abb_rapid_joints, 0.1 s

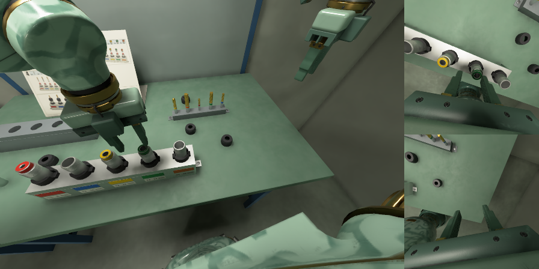R joints 159 70 -120 107 163 -135 64, 433 -389 251, 0 0 -100, 36 -93 0, 49. L joints 125 27 -93 116 -104 107 -124, 416 69 166, 0 0 -100, 2 -100 0, 43. Torso joints 213. Base. Camera 195 -26 420, 59 -20 -78, -32 -95 0
T_ROB_R: MoveAbsJ [158.8,69.6,-120.2,106.7,163.5,-134.5,64.5], vmax, fine, tool0;
T_ROB_R: g_MoveTo 49.2;
T_ROB_L: MoveAbsJ [125.0,27.1,-92.6,116.1,-104.3,106.8,-124.3], vmax, fine, tool0;
T_ROB_L: g_MoveTo 42.5;
Set_torso [213.0];
Set_base [0.0,0.0,0.0];

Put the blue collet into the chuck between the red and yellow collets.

T_ROB_L: MoveAbsJ [126.5,36.4,-93.4,119.8,-104.2,108.5,-123.1], vmax, fine, tool0;
T_ROB_L: g_MoveTo 46.5;
